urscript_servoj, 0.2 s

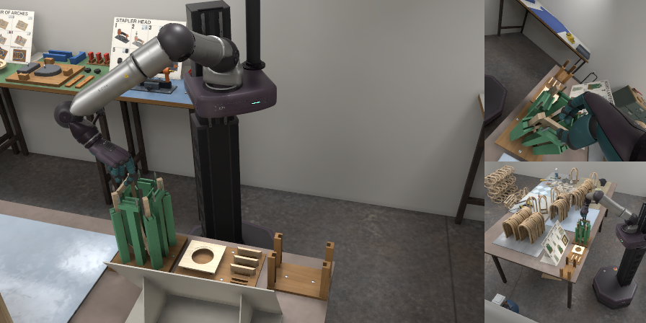R joints 37 64 -49 77 -110 -95 25, 347 -391 285, 2 2 -100, 56 83 3, 14, tips 15 32 125, 24 61 125, 6 61 125, -10 41 57, -22 41 51. Torso joints 810. Base. Camera 1538 -387 1086, -80 24 -55, 30 95 -2
servoj([0.6429, 1.1228, -0.8588, 1.3505, -1.9270, -1.6668, 0.4440])
rq_move(217)
set_thumb([0.015, 0.032, 0.125])
set_index([0.024, 0.061, 0.125])
set_middle([0.006, 0.061, 0.125])
set_ring([-0.010, 0.041, 0.057])
set_little([-0.022, 0.041, 0.051])
set_torso([0.810])
set_base([0.000, 0.000, 0.0000])

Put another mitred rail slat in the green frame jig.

servoj([0.5704, 1.0310, -0.8889, 1.4111, -1.9675, -1.6934, 0.4664])
rq_move(204)
set_thumb([0.015, 0.029, 0.125])
set_index([0.024, 0.064, 0.125])
set_middle([0.006, 0.064, 0.126])
set_ring([-0.010, 0.040, 0.064])
set_little([-0.021, 0.039, 0.057])
set_base([0.000, 0.000, 0.0001])
